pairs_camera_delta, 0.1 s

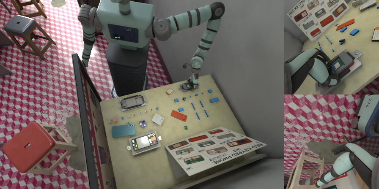R -646 -132 1447, -66 75 -9, 44 48 76, 81, tips 13 -10 103, 18 89 104, 3 90 105. L 359 -68 1068, -18 45 87, -30 -87 39, 14, tips 14 -21 88, 14 -59 89, 5 -36 59. Base. Camera 1759, 6 -42 -91

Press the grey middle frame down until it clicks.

R: position x=+1 y=+1 z=-2 rotation rx=+0.1 ry=-0.1 rz=+0.1 | L: position x=+0 y=-1 z=-5 rotation rx=-0.1 ry=+0.1 rz=-0.1 grip=+4 thumb thumb_x=+0 thumb_y=+4 thumb_z=+3 index index_x=+0 index_y=-3 index_z=+2 middle middle_x=+0 middle_y=+0 middle_z=+3 | base forward=+0 left=+0 turn_left=+0.0
